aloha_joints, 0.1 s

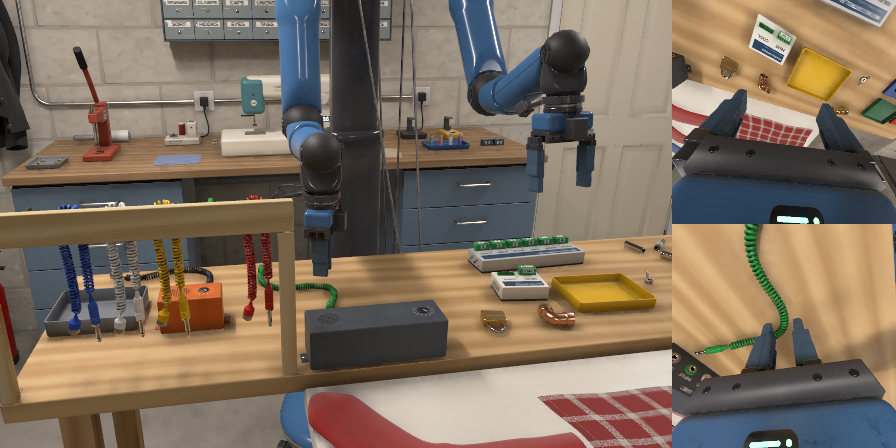R joints 10 4 94 0 -96 -71, 458 -283 49, 2 0 -100, -87 49 -2, 26. L joints -12 32 84 -2 -108 11, 627 109 227, 14 0 -99, 0 100 0, 94. Torso joints 845. Base. Camera 1419 -595 498, -89 31 -34, 33 94 0
[-0.204, 0.564, 1.459, -0.032, -1.885, 0.192, 1.00, 0.180, 0.062, 1.636, 0.003, -1.677, -1.243, 0.27, 0.845, 0.000, 0.000, 0.000]

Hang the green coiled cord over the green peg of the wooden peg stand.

[-0.204, 0.564, 1.460, -0.032, -1.885, 0.191, 1.00, 0.187, 0.072, 1.554, 0.002, -1.624, -1.190, 0.27, 0.845, 0.000, 0.000, 0.000]
